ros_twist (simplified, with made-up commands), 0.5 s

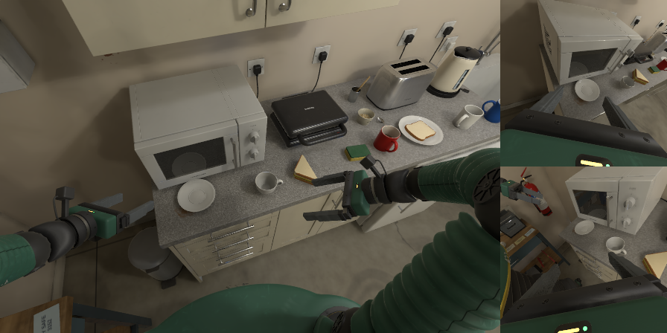R 387 -243 260, 33 69 -64, 86 -50 -10, 110. L 460 249 266, 66 -38 -65, -44 -90 7, 90. Base. Head -10 54. Camera 104 -13 855, 58 -10 -81, -17 -98 0

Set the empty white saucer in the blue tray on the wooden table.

right_twist: {linear: {x: 0.188, y: 0.047, z: -0.145}, angular: {x: -0.28, y: 0.12, z: -0.32}}
right_gripper: {position: 0.110}
left_twist: {linear: {x: 0.068, y: 0.004, z: -0.074}, angular: {x: 0.41, y: -0.33, z: -0.40}}
left_gripper: {position: 0.079}
cmd_vel: {linear: {x: 0.000, y: 0.000}, angular: {z: 0.000}}
head: {pan: 0.00, tilt: 0.00}
